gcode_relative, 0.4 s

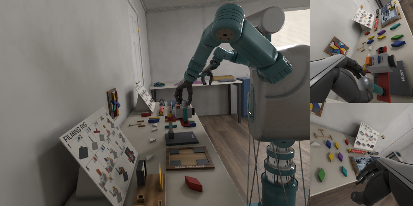R 408 -278 286, 0 0 -100, 82 -57 0, 31, tips 15 24 124, 24 69 126, 7 70 125. L 461 163 242, 2 1 -100, -86 50 -1, 42, tips 15 -18 124, 24 -75 126, 7 -75 125. Base. Camera 193 1166 454, 39 -90 -19, -92 -38 -8

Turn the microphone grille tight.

T1 G91 G1 X0.0 Y0.0 Z0.0 A0.0 B0.0 C0.0 S31.2
T2 G91 G1 X0.9 Y-0.5 Z0.8 A-1.3 B-0.4 C37.9 S42.0
